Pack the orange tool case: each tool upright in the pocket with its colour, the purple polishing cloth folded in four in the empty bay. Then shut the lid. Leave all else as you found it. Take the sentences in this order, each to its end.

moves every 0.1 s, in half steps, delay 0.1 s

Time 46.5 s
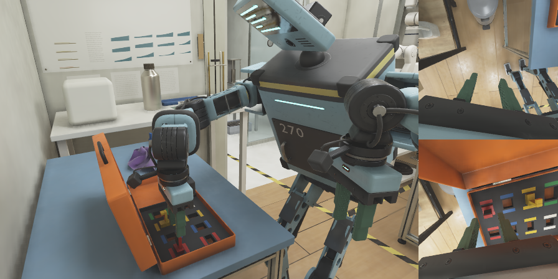C520 R478600377499600500457500590039e484552454 L558577342500600500489500599044e632533322

R488494603500508498500
R490506608502506498500
R490508610502506500500e460516603
R490508608500508500500e466510604
R488508609500508498500
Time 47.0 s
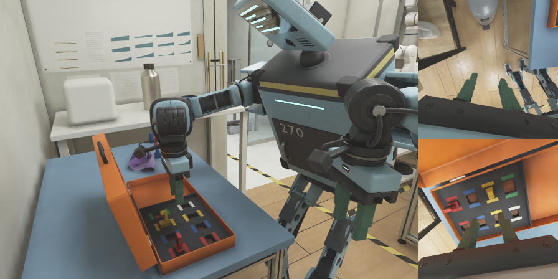C520 R475597403499600500463500593039e471556480 L558577342500600500489500599044e632533322

R488508609502508498500
R490508608502508498500
R490508608502506498500
R490508608500506498500
R490508610500508500500e512490611
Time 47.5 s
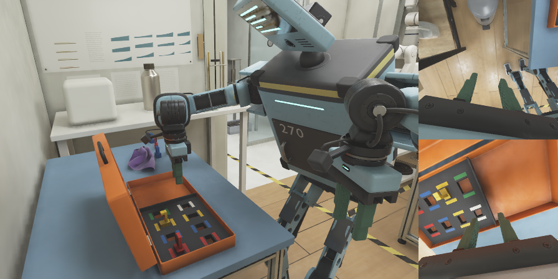C520 R472598432500600500470500595039e467558508 L558577342500600500489500599044e632533322

R490508608502508500500
R488506607502506498500
R488506605500506498500
R490506608500508500500
R490506608502508500500
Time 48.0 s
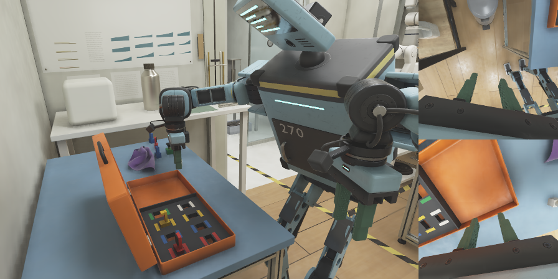C520 R469600462500600499476500597039e473555539 L558577342500600500489500599044e632533322

R488506607502506498503
R488506607500506498500
R490506606500508500500
R490506602502508500500
R491506590502506500500
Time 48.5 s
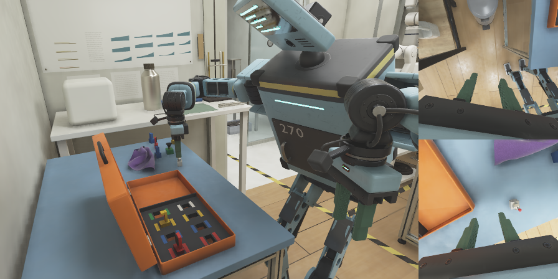C520 R466602491500600500483500599042e489545565 L558577342500600500489500599044e632533322

R493504568500504500500
R495502540
R497500518
hold
hold
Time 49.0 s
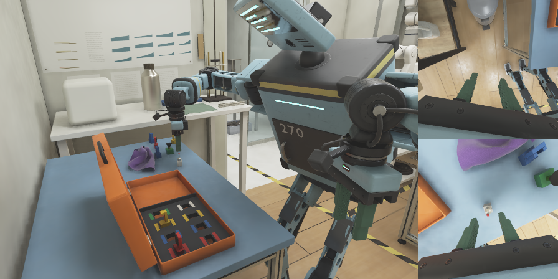C520 R464603506500600500486500599042e500537574 L558577342500600500489500599044e632533322

hold
R502522498500504500500
R502546496
R502558496
R500556498500502500500
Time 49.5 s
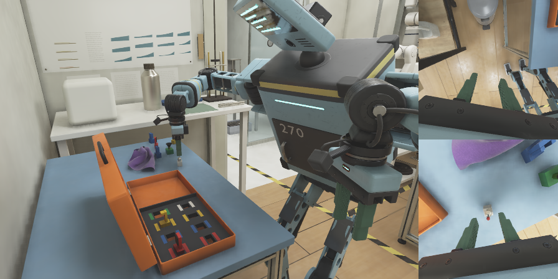C520 R464609506500600500488500599042e499538573 L558577342500600500489500599044e632533322

R500546500
R500532500500500500500
R502516500
hold
R500500500
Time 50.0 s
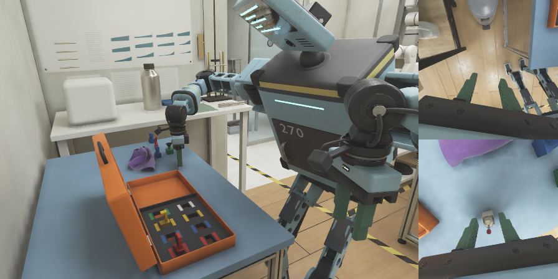C520 R465618506500600500489500599042e497541572 L558577342500600500489500599044e632533322

R500500500500500500470
hold
hold
hold
R498496500
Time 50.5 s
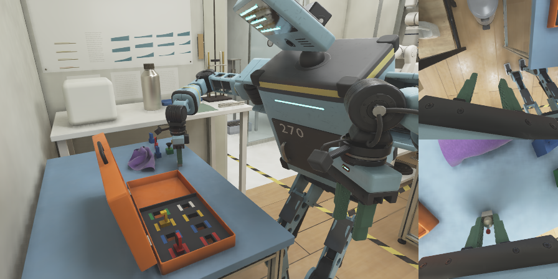C520 R465618506500600500489500599020e497540572 L558577342500600500489500599044e632533322

R498478500
R500454500500498500500
R500428498500494500500
R501414492500492500500
R505422466500490500500
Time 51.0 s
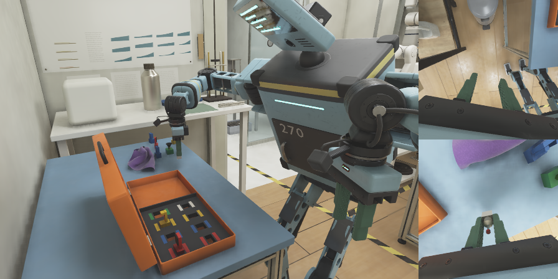C520 R464606505500600500486500599020e499538573 L558577342500600500489500599044e632533322

R511440437500488500500
R515468413502488498500
R515490403500490498500e427544426
R516500399500490500500e430538418
R516498399500490502500e435534411
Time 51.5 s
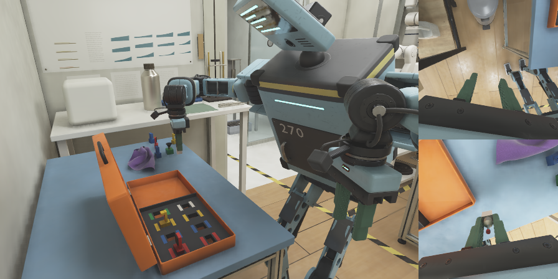C520 R468596485501600500476500597020e487546562 L558577342500600500489500599044e632533322

R520500399500490500500e441534405
R518500399498490500500e449530402
R516500399498490500500e458526399
R518500399498490500500e464520393
R518498399500490500500
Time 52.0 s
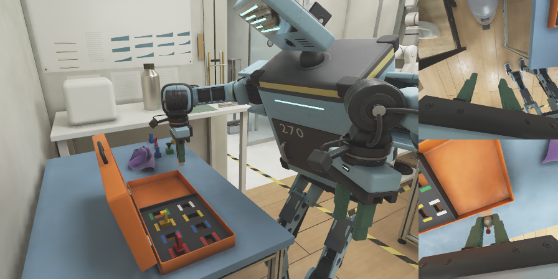C520 R472595458501600500467500594020e472554537 L558577342500600500489500599044e632533322

R518500399500490502500
R518498399498490502500
R518502401498492500500e489484405
R515520409500492500500e497486413
R512536421498492500500e504508426
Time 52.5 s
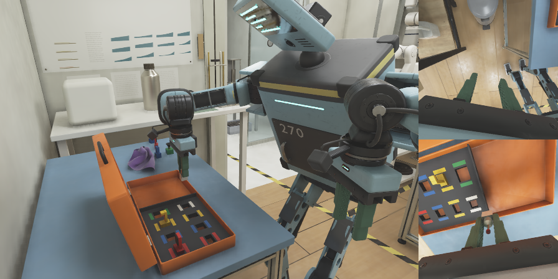C520 R477596431500600501459500591020e466556508 L558577342500600500489500599044e632533322

R510558453498494500500e507526458
R503566484
R500558500
R500546504
R500526502
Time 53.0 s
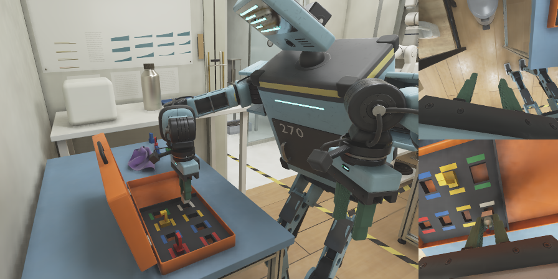C520 R479610422500600500456500590020e468561498 L558577342500600500489500599044e632533322

hold
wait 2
R500500502
R498504504
R498508504500498500500
R500508502
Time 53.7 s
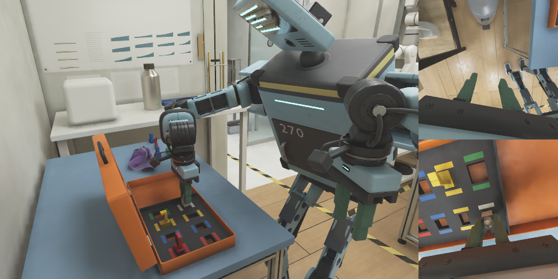C520 R478613423500600500456500590020e468563499 L558577342500600500489500599044e632533322

R500508500
R500510498
R500512500
R500510500
R500508500
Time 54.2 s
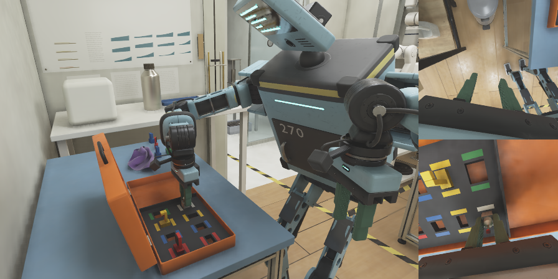C520 R478615423500600500455500589020e468564499 L558577342500600500489500599044e632533322

R500508500
R500506500
hold
hold
R500502500500500500510
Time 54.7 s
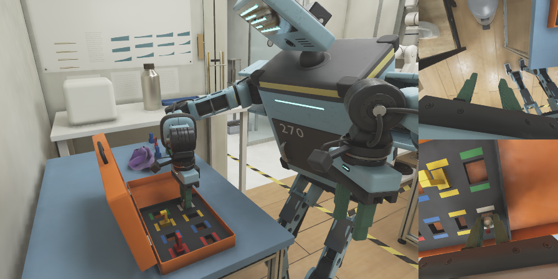C520 R478617423500600500455500589020e468565499 L558577342500600500489500599044e632533322

hold
hold
hold
R500488500
R500464500
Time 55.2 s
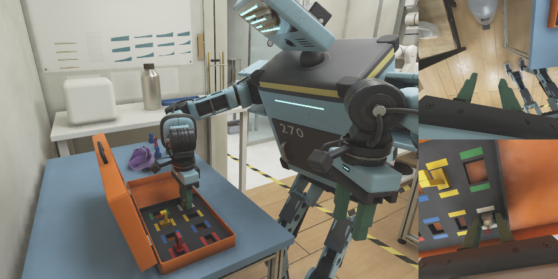C520 R478617423500600500455500589030e468565499 L558577342500600500489500599044e632533322

R498438500
R498414500
R493416517502500500503e489454509
R480438547502498500500
R470466576
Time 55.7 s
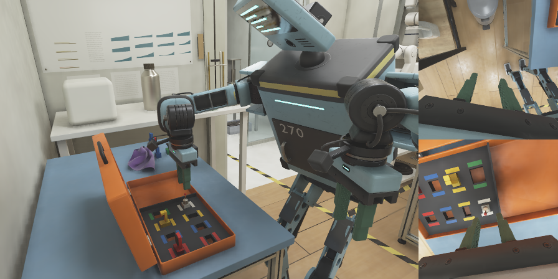C520 R477599425499600500455499589033e467557500 L558577342500600500489500599044e632533322

R465490592500498498500
R463504597500498498500
R461506597
R461506597500498500504
R461508597e527482594
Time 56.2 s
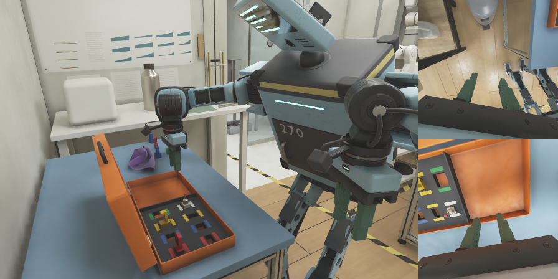C520 R467597450500600500453500588034e468554524 L558577342500600500489500599044e632533322

R461506597502498500500
R463506595
R463506597500498500503
R461506597500498500500
R461506597502498500500
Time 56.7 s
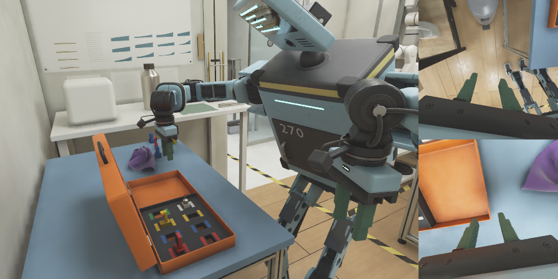C520 R457599477500600500451500587040e477549549 L558577342500600500489500599044e632533322

R461508597
R461506597500498500503
R463506597500498500500
R463506597500498500500
R461506597
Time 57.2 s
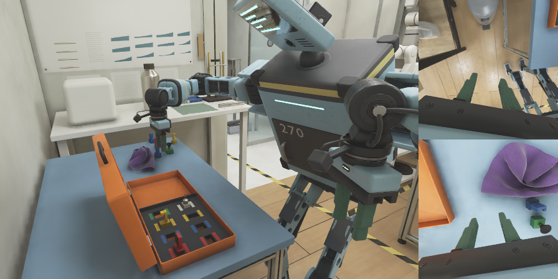C520 R446601503500600500450500586043e490544565 L558577342500600500489500599044e632533322

R461506595502498500500
R463506591502498500500
R468506580500498500503
R477504560
R485502539
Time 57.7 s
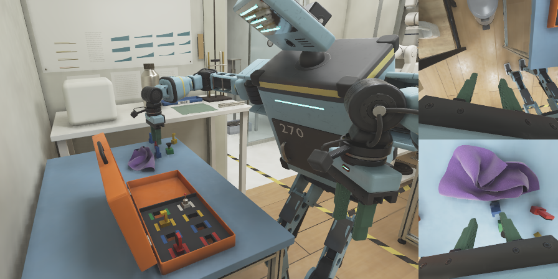C520 R437602527500600500448501586046e498539572 L558577342500600500489500599044e632533322

R493502516502500500500
hold
R500500498
hold
hold
hold
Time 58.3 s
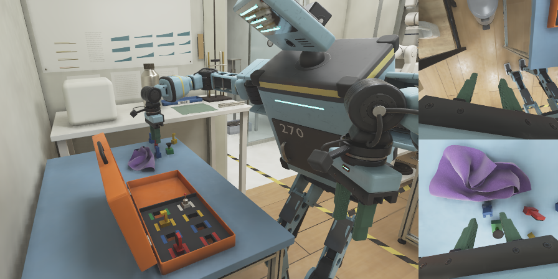C520 R435602530500600500448500585046e499539573 L558577342500600500489500599044e632533322

R502522500500504500500
R504546498498506502500
R504560498
R502560500500502500500
R500548500
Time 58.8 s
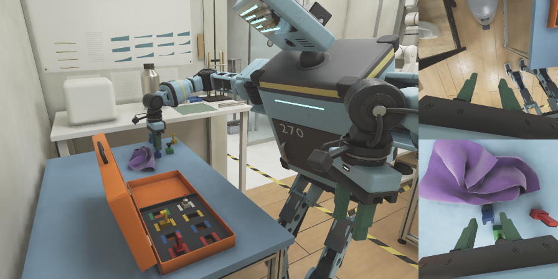C520 R436612530500600500450500587046e499539573 L558577342500600500489500599044e632533322

R500532500
R500516500
hold
hold
R500498500500500500471
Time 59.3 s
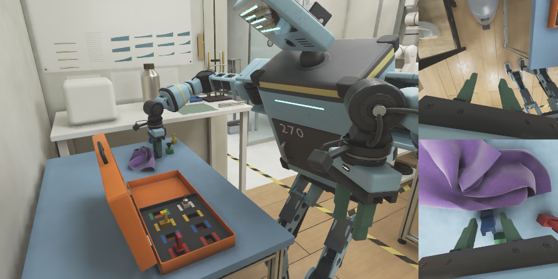C520 R436618530500600500451500587046e497541572 L558577342500600500489500599044e632533322

hold
R500500500
hold
R500496500
R500478500
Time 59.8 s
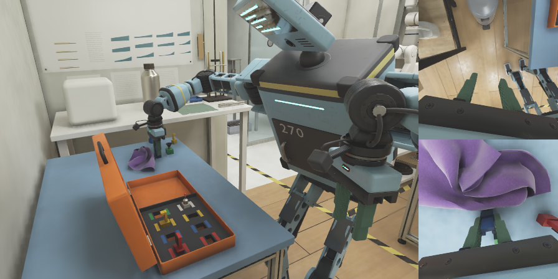C520 R436618530500600500451500587025e497541572 L558577342500600500489500599044e632533322

R500452500
R500424498
R503410490
R509422461
R517444429500502500500
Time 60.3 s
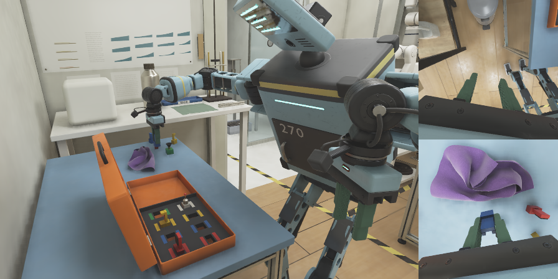C520 R437601528500600500451500587025e499538573 L558577342500600500489500599044e632533322

R521472407
R524490399
R526498398
R526500398500502500500e451520454
R524500398
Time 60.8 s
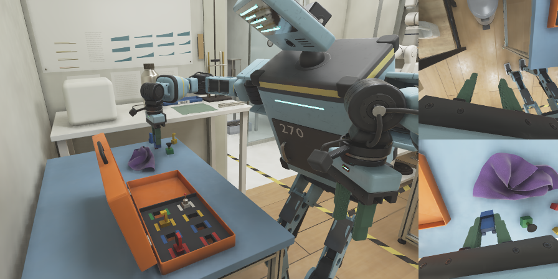C520 R443596503500600500452500588025e490543566 L558577342500600500489500599044e632533322

R524498397
R528502398
R526500398498500500500
R524500397498502500500e457516427
R524500397e460512421
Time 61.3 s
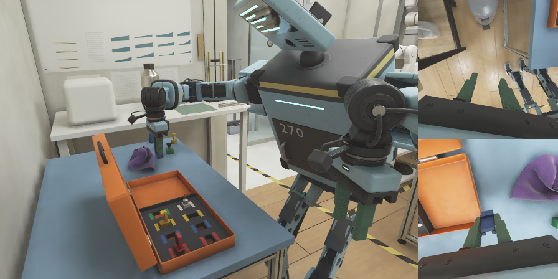C520 R450595475500600500453500588025e477549549 L558577342500600500489500599044e632533322

R526500396
R526500398
R526500398
R526498398498502500500
R526500398
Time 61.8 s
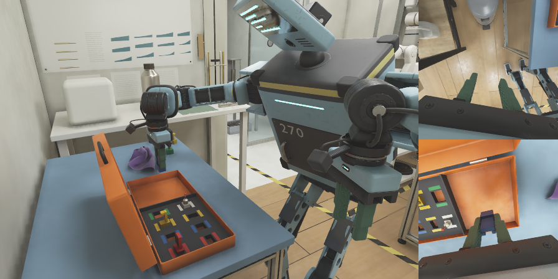C520 R457595447500600500453500589025e468553525 L558577342500600500489500599044e632533322

R526500398e491502403
R526500398e497498402
R524498397e504496400
R526500398500502502500e510496398
R526498398e516494399
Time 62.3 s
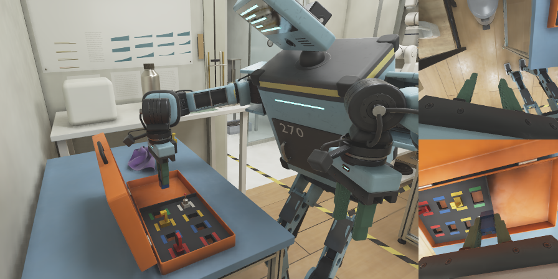C520 R463595419500600500454500589025e466554498 L558577342500600500489500599044e632533322

R526500398e524494399
R524500399498500500500e529490402
R523514403
R520532415
R514556447
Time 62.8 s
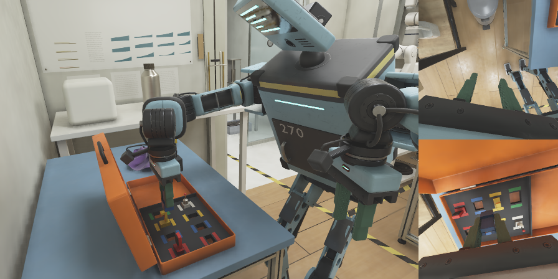C520 R470597392500600500455500589025e473552471 L558577342500600500489500599044e632533322

R503568482
R498564500
R500548502
R500526500
hold
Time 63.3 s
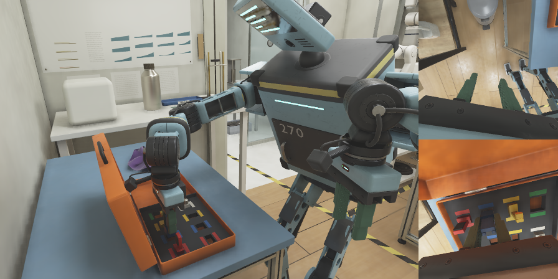C520 R471612388500600500455500589025e478559465 L558577342500600500489500599044e632533322

R500500500500502500500
hold
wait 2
R502502500
R502504500
R502506502
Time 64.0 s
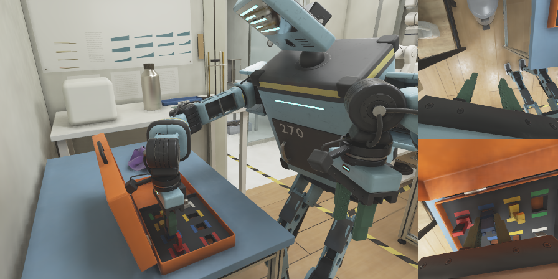C520 R471612388500600500456500590025e478560465 L558577342500600500489500599044e632533322

R502508500
R500510500
R500510500
R500510500
R500510500
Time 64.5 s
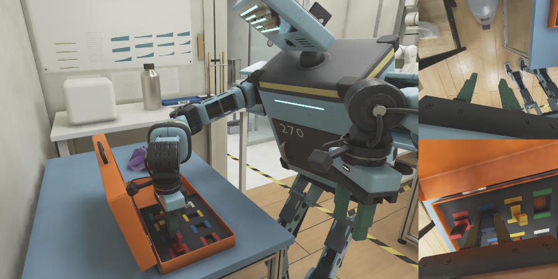C520 R472615388500600500456500590025e478561465 L558577342500600500489500599044e632533322

R500510500
R500508500
hold
hold
R500500500500500500510
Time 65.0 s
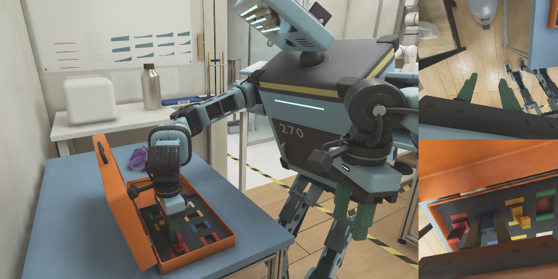C520 R472617388500600500456500590025e479562465 L558577342500600500489500599044e632533322

hold
hold
hold
R500496500
R500476500
R500450500e492470499
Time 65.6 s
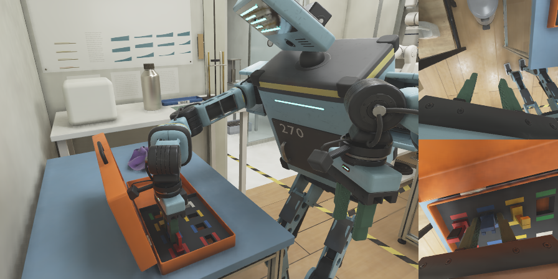C520 R472617388500600500456500590035e479562465 L558577342500600500489500599044e632533322

R500422500
R498408506502500500503
R493426538
R488456575
R482482599
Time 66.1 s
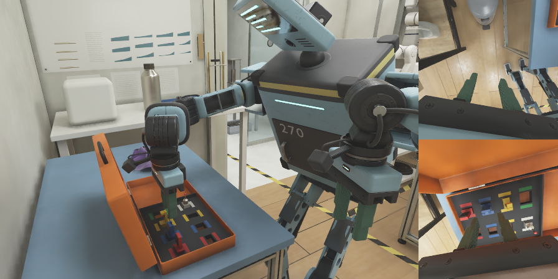C520 R471598391500600500456500590038e475553468 L558577342500600500489500599044e632533322

R484498607e464506606
R484508609e472506610
R484508609500500498503e480506609
R484508609
R484508609
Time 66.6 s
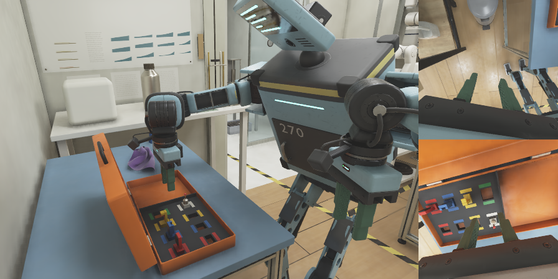C520 R467596419499600499456500590041e467554495 L558577342500600500489500599044e632533322

R484506609
R484506609
R484506607
R484506607502502500503
R486506607e529478600
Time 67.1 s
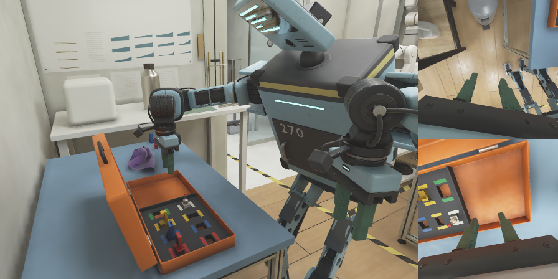C520 R462598448500600499456500590041e468555525 L558577342500600500489500599044e632533322

R484506607
R482504607
R484506607500500498503
R484506607
R484504607
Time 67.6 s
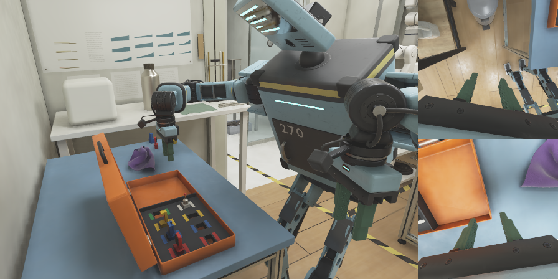C520 R458599477500600500457500590047e479549552 L558577342500600500489500599044e632533322

R484504607502500500500
R484504607
R484506605
R484506607500500500503
R484506607
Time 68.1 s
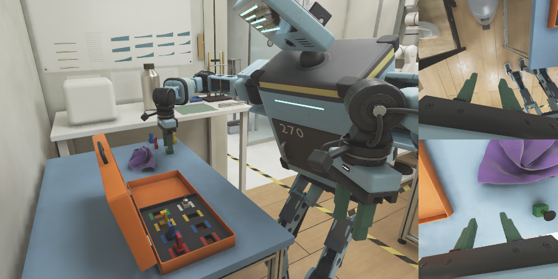C520 R453601506500600500457500590047e496541571 L558577342500600500489500599044e632533322

R484504607502502500504
R484504603e552480530
R485504597e544484523
R488504577e533490517
R492504556
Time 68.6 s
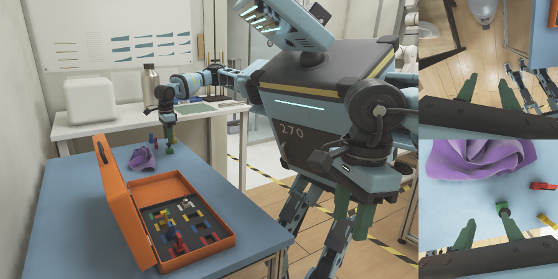C520 R449602534500600500457500590052e510533580 L558577342500600500489500599044e632533322

R494502530500500500500
hold
hold
hold
R500522498500504500500
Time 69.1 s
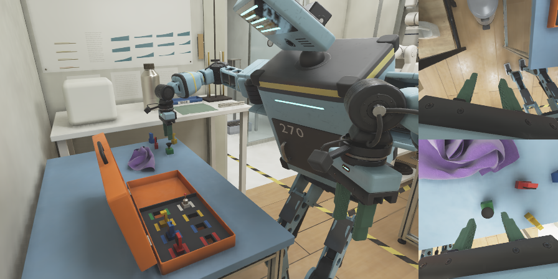C520 R448602542500600500457500590052e513532581 L558577342500600500489500599044e632533322

R500546496500506500500
R500560496
R500560500500502500500
R500548500
R502532500
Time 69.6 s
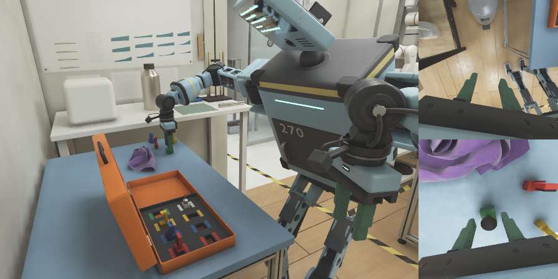C520 R448615542500600500460500592052e510534580 L558577342500600500489500599044e632533322

R500516500
hold
R500500500
R502500500500500500471
hold
R500500500
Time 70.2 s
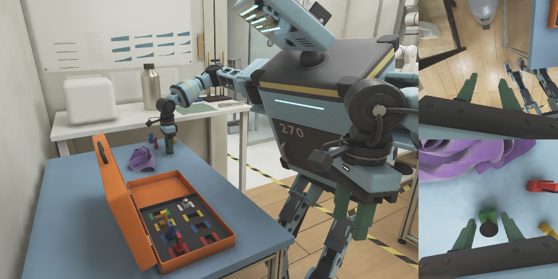C520 R448618542500600500460500592045e509534579 L558577342500600500489500599044e632533322

hold
R500496500
R500474500
R498448498
R498422496
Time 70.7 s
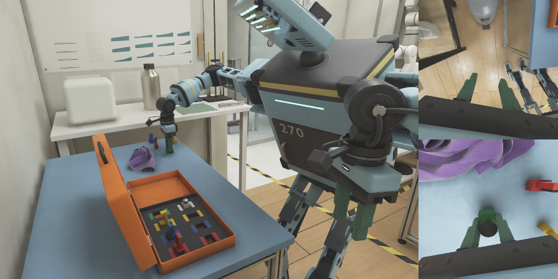C520 R448616542500600500460500592031e509534580 L558577342500600500489500599044e632533322

R501408486e516496507
R505422454e494508498
R506448422500498498500
R507474402
R508492392500498500500
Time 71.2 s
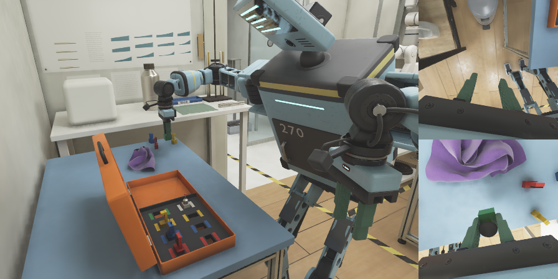C520 R449596532500600500460500592031e509534579 L558577342500600500489500599044e632533322

R510500390
R510502390
R508500390
R508500390500498500500
R510500390
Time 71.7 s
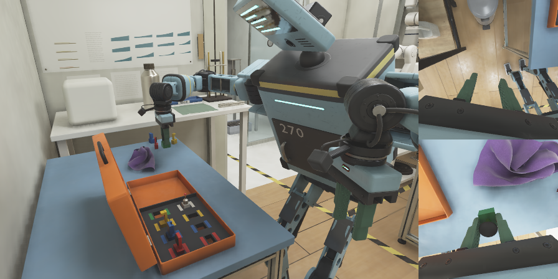C520 R451596503500600501459500591031e492542568 L558577342500600500489500599044e632533322

R510500392e438528423
R508498392498498500500
R508498390
R510500392
R510500390
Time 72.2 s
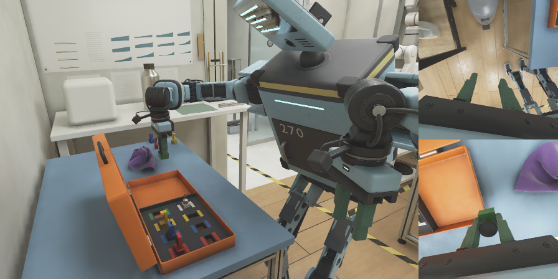C520 R454595473500600500457500590031e476550547 L558577342500600500489500599044e632533322

R508500392
R510500390e471508400
R510500392500498502500
R510498390
R510500390498498500500
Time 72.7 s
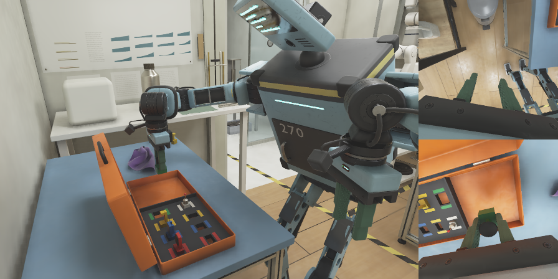C520 R456595444500600501457499590031e467554519 L558577342500600500489500599044e632533322

R508502392
R508512396
R507528406
R506554442
R502570478e507524483
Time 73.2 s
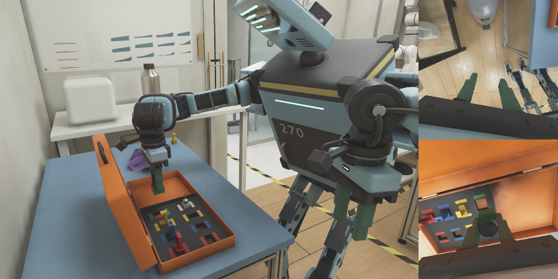C520 R459598415501600501456500590031e468556491 L558577342500600500489500599044e632533322

R500566500
R500548502
R500528502
hold
hold
